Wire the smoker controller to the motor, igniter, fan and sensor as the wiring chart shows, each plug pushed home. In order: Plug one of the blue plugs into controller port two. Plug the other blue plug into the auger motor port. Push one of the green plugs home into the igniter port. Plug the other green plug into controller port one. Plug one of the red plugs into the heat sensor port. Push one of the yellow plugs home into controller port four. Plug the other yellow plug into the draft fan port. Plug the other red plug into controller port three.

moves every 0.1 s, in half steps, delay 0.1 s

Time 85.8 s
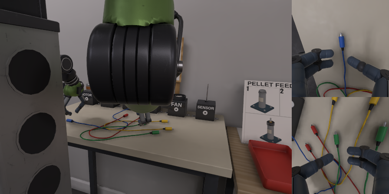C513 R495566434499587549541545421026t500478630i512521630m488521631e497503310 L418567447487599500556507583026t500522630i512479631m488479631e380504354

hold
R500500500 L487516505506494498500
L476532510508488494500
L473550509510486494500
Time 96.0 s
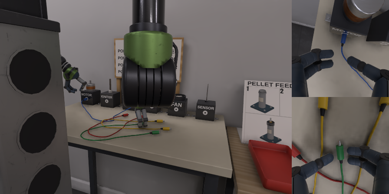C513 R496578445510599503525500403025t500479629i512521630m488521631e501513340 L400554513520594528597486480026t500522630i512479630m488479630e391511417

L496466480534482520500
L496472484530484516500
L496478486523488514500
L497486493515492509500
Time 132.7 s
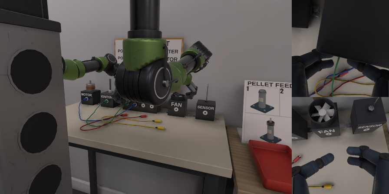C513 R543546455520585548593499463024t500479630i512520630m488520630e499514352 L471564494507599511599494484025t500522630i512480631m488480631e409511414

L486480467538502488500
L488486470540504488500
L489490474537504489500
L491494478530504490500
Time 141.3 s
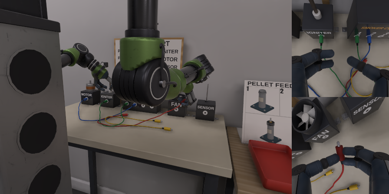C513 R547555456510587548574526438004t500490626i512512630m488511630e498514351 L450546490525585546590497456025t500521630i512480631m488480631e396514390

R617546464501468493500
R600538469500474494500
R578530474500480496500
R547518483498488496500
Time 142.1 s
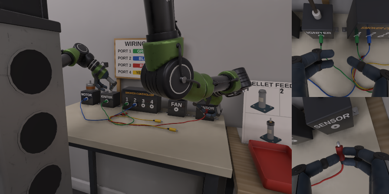C513 R570565449504586551586523455004t500490626i512512630m488511630e513513363 L450546490525585546590497456025t500521630i512480631m488480631e396514390

R500498500498500501500
R500502504492498501500
R501506508483496505500
R501508513477494507500
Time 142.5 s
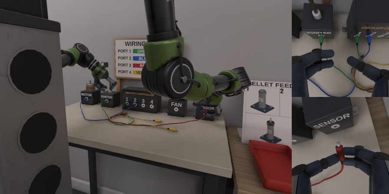C513 R570565449503588548587522455004t500490626i512512630m488511630e514513363 L450546490525585546590497456025t500521630i512480631m488480631e396514390

R502510514473494509500
R502512514472494510500
R502512514472494510500
R502510514472494510500
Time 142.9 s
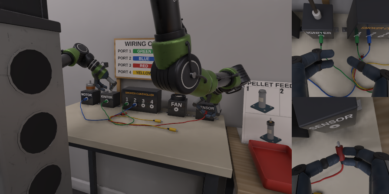C513 R570567452497594534587520455004t500490626i512512630m488511630e520511369 L450546490525585546590497456025t500521630i512480631m488480631e396514390

R502510514472494510500
R502510516473494509500
R503508518477494507500
R505504522485496506500
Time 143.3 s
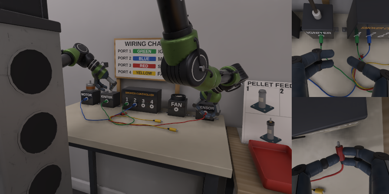C513 R570570454490598519588517455004t500490626i512512630m488511630e527507377 L450546490525585546590497456025t500521630i512480631m488480631e396514390

R505502522491498504500
R507500521
R506498519
R507496521
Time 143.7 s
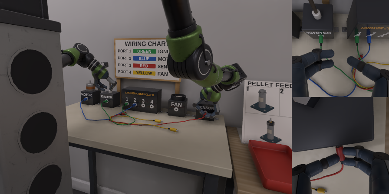C513 R571570458488598513588517455004t500490626i512512630m488511630e532504383 L450546490525585546590497456025t500521630i512480631m488480631e396514390

R507496521
R507494523
R508494525
R507494523
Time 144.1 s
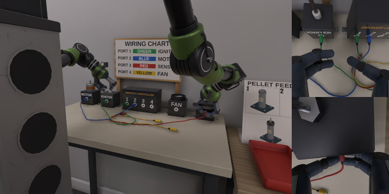C513 R572570460488598513588517455004t500490625i512512630m488511630e534502386 L450546490525585546590497456025t500521630i512480631m488480631e396514390

R508494518
R502498506
R500498500
R498498494
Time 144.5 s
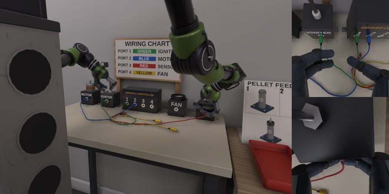C513 R573570461488598513588517455004t500491625i512512631m488511630e535501387 L450546490525585546590497456025t500521630i512480631m488480631e396514390

R497500493
R497500493
hold
hold
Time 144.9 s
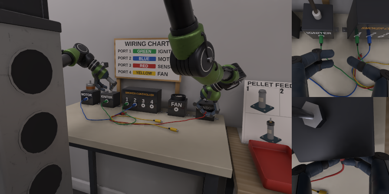C513 R573570461488598514588517455004t500491625i512512631m488511630e534502386 L450546490525585546590497457025t500521630i512480631m488480631e396514390

Rt500514491m500485491 L524506490499494503500
Rt500509495i500489493m500490494 L554514484500488504500
Rt500497501i500500498m500501498 L587526475499482507500
Rt500489504i500507500m500508500 L604534470499480509500
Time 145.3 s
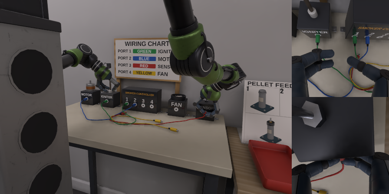C513 R573570461488598513588517455004t500491625i512512631m488511630e534502386 L455548489522586547592498460025t500521630i512480631m488480631e396514390

Rt500488504i500508500m500509500 L614542466499478509500
R498496494t500488504i500509501m500509501 L612546467501478508500
R498476486t500495502i500504501m500504501 L596540471500480506500
R499454472501500497500t500499500i500501500 L575532477502486504500
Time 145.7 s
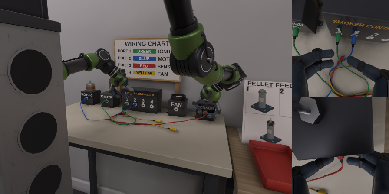C513 R572570460488598513588517455025t500478630i512520631m488520630e533502385 L473555484511587548596504472025t500521630i512480631m488480631e397514393

R503436455506504489500 L544520486501492502500
R511430443511508480500m500499500 L520508492
R517434437516510472500t500501500
R523442436520512466500
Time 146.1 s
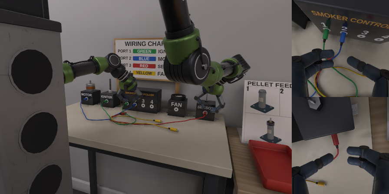C513 R574560453495598518588513453025t500478629i512521631m488520631e528506379 L481559482507587549597506477025t500521630i512480631m488480631e400514396

R527448439521514461500
R529452440522514460500
R529454440521514461500
R526456444521514461500
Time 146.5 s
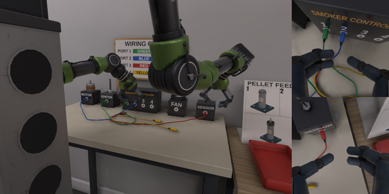C513 R579552443518594529585500448024t500479629i512521631m488520631e518512367 L481559482507587549597505477025t500521630i512480631m488480631e400514396

R523462451517512467500
R517470463513510475500
R510480476508506484500
hold
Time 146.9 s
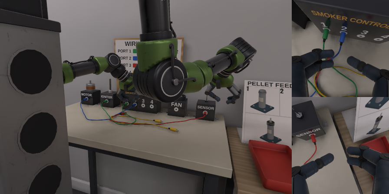C513 R584546436536586536581491442024t500479629i512521631m488520631e508514359 L481559482507587549597505477025t500521630i512480631m488480631e400514396

hold
hold
hold
L503496492500508500500
L507492486500520500500
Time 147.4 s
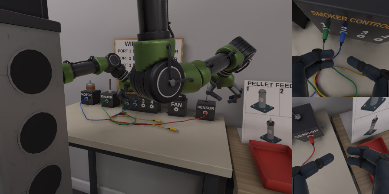C513 R584545435538585536580489441024t500479629i512521631m488520631e506514357 L481559482507587549597505477025t500521630i512480631m488480631e400514396

L513488479502532499500
L518486475502540499500
L519484473500544500500
L521482472500546500500
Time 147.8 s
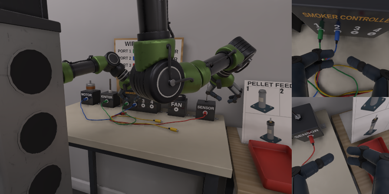C513 R584545435538585536580489441024t500479629i512521631m488520631e506514357 L483557479514587548593505463025t500521630i512480631m488480631e400514396

L521482472500546500500
L523484471503546501500
L523486471503546501500
L523490471503548501500
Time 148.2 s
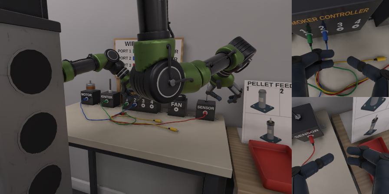C513 R584545435538585536580489441024t500479629i512521631m488520631e506514357 L487555474526586543580506440025t500521630i512480631m488480631e401514397

L523494471503548503500
L523500471506546504500
L524504470506546504500
L524508468509546505500
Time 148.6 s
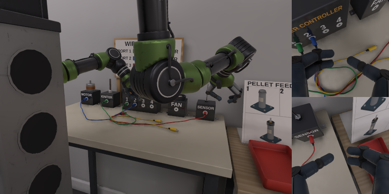C513 R584545435538585536580489441024t500479629i512521631m488520631e506514357 L492554470535586537561509421025t500521630i512480631m488480631e403514399

L524512468510546504500
L526516468513544505500
L526522468514544507500
L526528468516542506500
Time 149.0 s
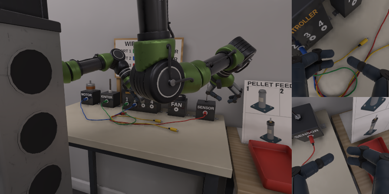C513 R584545435538585536580489441024t500479629i512521631m488520631e506514357 L496556464542585532538516409025t500521630i512480631m488480631e406513401

L526530468516542506500
L526532468518542506500
L526532468518542508500
L524532468518540508500
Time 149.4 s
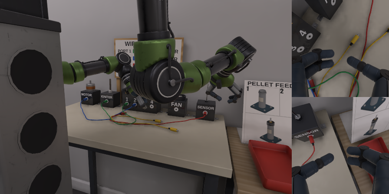C513 R584545435538585536580489441024t500479629i512521631m488520631e506514357 L501561459546584529514526404025t500521630i512480631m488480631e408513402

L519526473516534506500
L515520479510526504500
L508510488505516502500
L504504494503508501500
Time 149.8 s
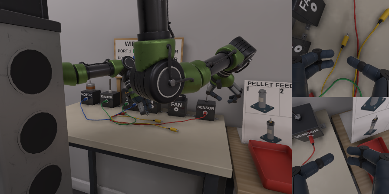C513 R584545435538585536580489441024t500479629i512521631m488520631e506514357 L505565455549583527493535406025t500521630i512480631m488480631e410513403

hold
hold
hold
L503502501496502506500
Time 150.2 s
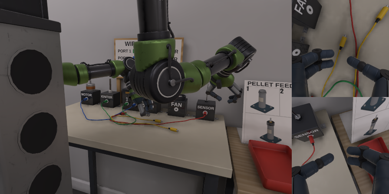C513 R584545435538585536580489441024t500479629i512521631m488520631e506514357 L506566454549583526490536407025t500521630i512480631m488480631e411512403

L510506502491504515500
L517510504486504523500
L521512504481504527500
L521512504480506530500
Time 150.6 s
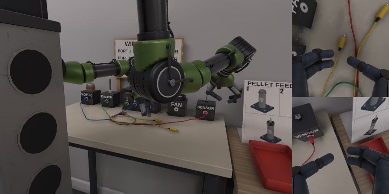C513 R584545435538585536580489441024t500479629i512521631m488520631e506514357 L507568454542588521485530406025t500521630i512480631m488480631e416511406

L521510504480506530500
L521510504480506530500
L521512504480506530500
L521514504482506529500
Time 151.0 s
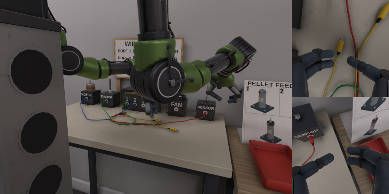C513 R584545435538585536580489441024t500479629i512521631m488520631e506514357 L511570455527596509478515404025t500521630i512480631m488480631e428506415

L520516502483506527500
L516524502487504521500
L509532501491502515500
L503534501495502509500
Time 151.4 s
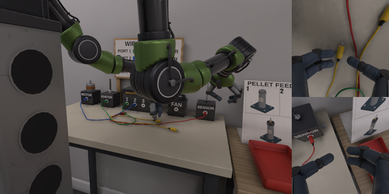C513 R584545435538585536580489441024t500479629i512521631m488520631e506514357 L514574456513599499474503404025t500521630i512480631m488480631e442496424

L499528498
L497518499
hold
hold
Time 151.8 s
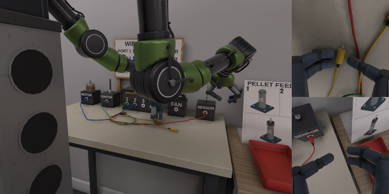C513 R584545435538585536580489441024t500479629i512521631m488520631e506514357 L515578455510599497473500404024t500521629i512480631m488480630e448491428

hold
hold
Lt500496501i500505500m500504501
hold
Li500505500m500505501
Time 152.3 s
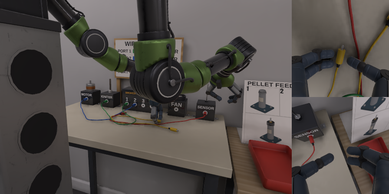C513 R584545435538585536580489441024t500479629i512521631m488520631e506514357 L515578455510599497473500404023t500520629i512481631m488481630e448491428

Lt500496501i500505500m500505500
Lt500496501i500505500m500505500
Lt500496501i500505500m500505500
Lt500501501i500505500m500500501
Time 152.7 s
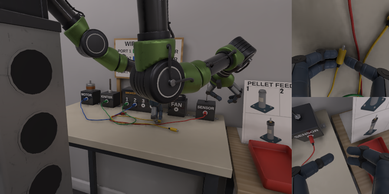C513 R584545435538585536580489441024t500479629i512521631m488520631e506514357 L515578456510599497473500404011t500515628i512487631m488487630e448491428

Lt500497499i500503498m500502499
Lt500490493i500508494m500508495
Lt500483488i500513491m500513492
Lt500482487i500514491m500514492
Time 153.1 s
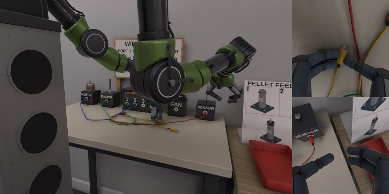C513 R584545435538585536580489441024t500479629i512521631m488520631e506514357 L515578456510599497473500404008t500513628i512489630m488489630e448491428

Li500515491
L497494497t500484489
L497482497
L497460499502498495500
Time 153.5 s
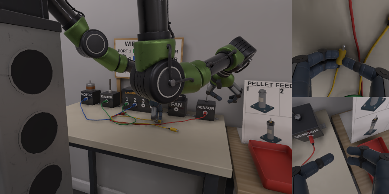C513 R584545435538585536580489441024t500479629i512521631m488520631e506514357 L515578456510599498473501404005t500511626i512489630m488489629e448491428

L497436499508498488500
L495416498514496481500
L492398497518494475500
L489400500516486472500
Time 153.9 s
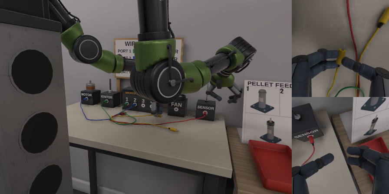C513 R584545435538585536580489441024t500479629i512521631m488520631e506514357 L515570456515599501474505403005t500511625i512489630m488489630e441497423

L487420505511476474500
L485444511504468474500
L486464514500462478500
L485478515498458479500
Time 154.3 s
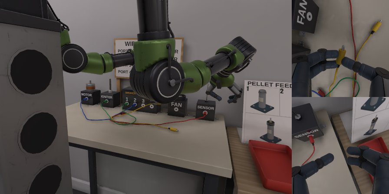C513 R584545435538585536580489441024t500479629i512521631m488520631e506514357 L514556457529595511487515402005t500510625i512489630m488489630e430505417

L485486515496456480500
L485490515494456481500
L485494517494456481500
L485496517495454483500
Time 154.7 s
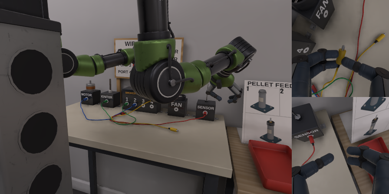C513 R584545435538585536580489441024t500479629i512521631m488520631e506514357 L512553460536592517513513402005t500510625i512489631m488489630e422508413

L485500517495454483500
L485504517496454484500
L485506517496454484500
L486510514495452487500
